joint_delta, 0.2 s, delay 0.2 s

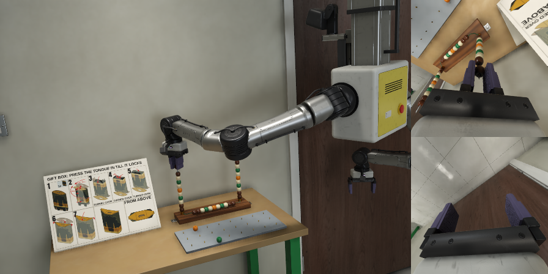R joints -41 4 -5 130 0 -89 58, 140 -220 721, 0 0 -100, 78 62 0, 94. L joints 58 58 -45 67 68 -99 -74, 558 566 1002, 0 0 -100, 96 27 0, 19. Torso joints 374. Base. Camera -705 1537 1503, 72 -65 -24, -69 -72 -9

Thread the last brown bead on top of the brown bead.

L497500500500500504500515 B500500500
